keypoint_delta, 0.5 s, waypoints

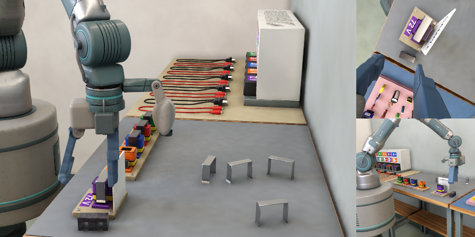R -127 377 850, 0 100 0, 99 0 10, 68. Camera 481, 0 29 96, 100 0 0

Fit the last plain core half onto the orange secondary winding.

R499583504500500506501499488
